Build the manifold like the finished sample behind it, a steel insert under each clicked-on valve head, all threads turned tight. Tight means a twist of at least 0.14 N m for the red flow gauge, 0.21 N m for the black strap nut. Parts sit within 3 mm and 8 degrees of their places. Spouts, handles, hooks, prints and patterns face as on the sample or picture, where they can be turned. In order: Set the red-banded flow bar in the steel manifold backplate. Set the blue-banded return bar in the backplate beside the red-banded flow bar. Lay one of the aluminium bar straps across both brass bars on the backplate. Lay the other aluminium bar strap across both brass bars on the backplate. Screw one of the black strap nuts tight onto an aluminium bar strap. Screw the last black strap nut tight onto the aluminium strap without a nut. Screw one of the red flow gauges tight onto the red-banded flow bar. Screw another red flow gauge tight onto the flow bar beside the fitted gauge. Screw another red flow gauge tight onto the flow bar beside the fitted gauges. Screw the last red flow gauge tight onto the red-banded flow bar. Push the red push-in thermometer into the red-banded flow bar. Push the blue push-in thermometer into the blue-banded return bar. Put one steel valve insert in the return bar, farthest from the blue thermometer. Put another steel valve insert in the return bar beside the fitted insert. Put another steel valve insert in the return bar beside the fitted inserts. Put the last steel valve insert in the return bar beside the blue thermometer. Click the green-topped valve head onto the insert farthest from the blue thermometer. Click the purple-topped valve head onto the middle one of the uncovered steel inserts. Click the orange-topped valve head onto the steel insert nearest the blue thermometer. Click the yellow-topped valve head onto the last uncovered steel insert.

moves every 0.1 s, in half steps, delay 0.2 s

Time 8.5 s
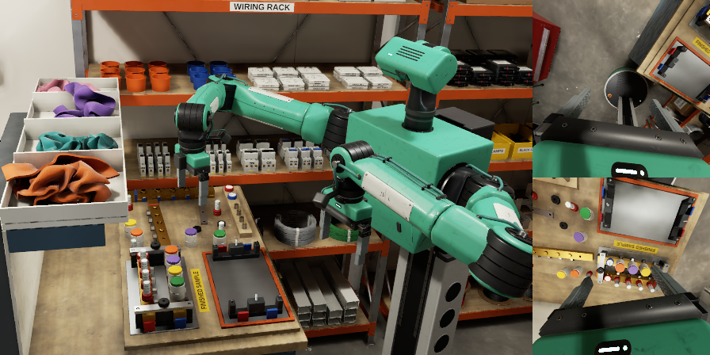C525 R461692617501600501555500417110e474649708 L551681542500600500444500583110e609639471

E498500
E481503
E454508
E426513
E415515
E425513
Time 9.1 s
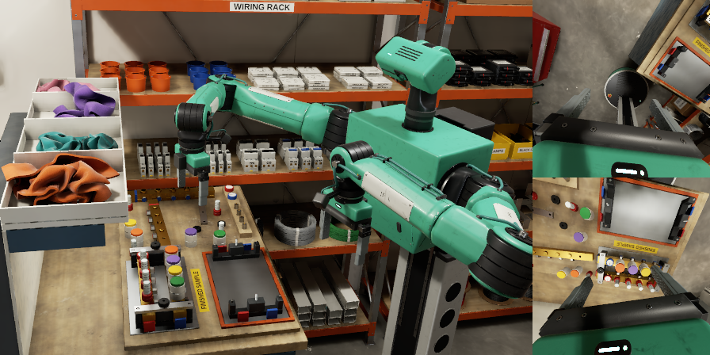C525 R461692618501600501555500416110e474649708 L551681542500600500444500583110e609639471

E452508
hold
hold
hold
hold
